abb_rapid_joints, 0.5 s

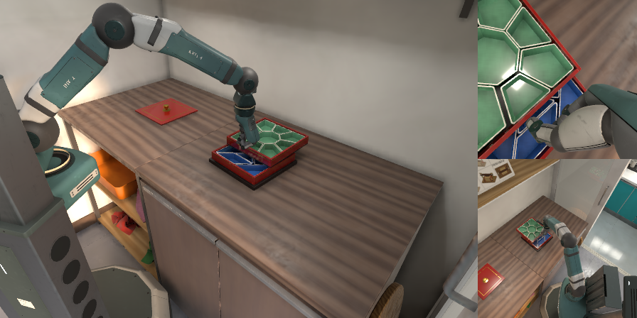R joints 59 40 83 58 56, 378 -460 108, 25 55 -80, -34 -72 -60, 0, tips 49 44 118, 20 41 115, 6 41 64. Torso joints 543. Base. Camera -480 -671 640, 81 20 -56, 24 -97 1
MoveAbsJ [59.1,39.6,82.6,58.1,55.7], vmax, fine, tool0;
g_MoveTo 0.0;
Set_thumb [49.2,44.4,117.9];
Set_index [20.0,40.6,114.9];
Set_middle [5.5,40.6,63.7];
Set_torso [543.5];
Set_base [0.0,0.0,0.0];

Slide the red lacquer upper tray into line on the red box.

MoveAbsJ [58.7,40.2,81.3,58.7,62.5], vmax, fine, tool0;
Set_thumb [49.8,43.7,117.9];
Set_index [21.0,46.5,120.8];
Set_middle [5.4,40.6,63.4];
